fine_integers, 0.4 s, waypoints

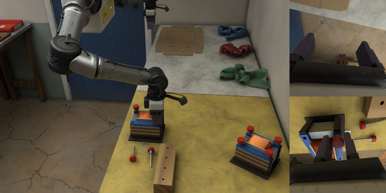R 387 -532 109, 0 0 -100, 7 -100 0, 30. L 262 364 179, 0 0 -100, 0 -100 0, 94. Base. Camera 488 -1437 793, -13 83 -54, 99 13 -4
38661,-53201,10897,-31394,-1130,-10,2994,26238,36424,17879,31412,7,-16,9400,0,0,0

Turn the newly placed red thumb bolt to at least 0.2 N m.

38663,-53215,10895,-31394,-1130,-10,0,26244,36428,17881,31412,7,-16,9400,-2,1,1
